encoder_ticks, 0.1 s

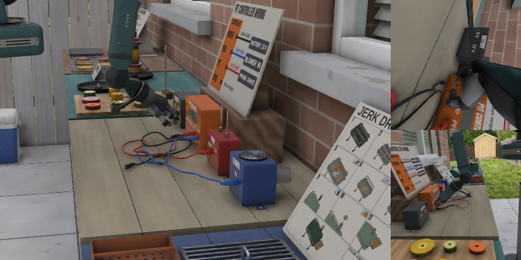R joints 17 69 120 -63 -65, 518 -166 43, 32 -67 -67, 87 49 -7, 12, tips 17 28 106, 17 67 108, 7 43 74. Torso joints 788. Base. Camera -503 -1612 514, 58 77 -26, 80 -60 1
2243,2830,3413,1328,1311,12,17,28,106,17,67,108,7,43,74,788,0,0,2048

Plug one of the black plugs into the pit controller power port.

2244,2856,3402,1277,1332,12,18,28,107,17,67,108,7,43,74,788,0,0,2048
